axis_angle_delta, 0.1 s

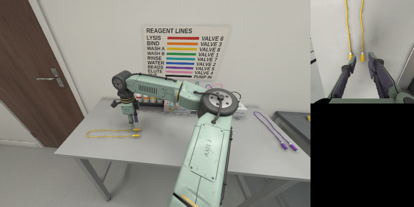R 679 172 915, 0 -6 -100, 100 9 0, 33. Base. Head 6 36. Camera 243 9 1364, 81 8 -58, 10 -100 0

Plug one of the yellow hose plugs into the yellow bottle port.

position: 0.0 -0.1 -1.7; rotation: 0.07 -0.71 0.70 0.7; gripper: 2.3
base: 0.0 0.0 0.0
head: 0.0 0.1
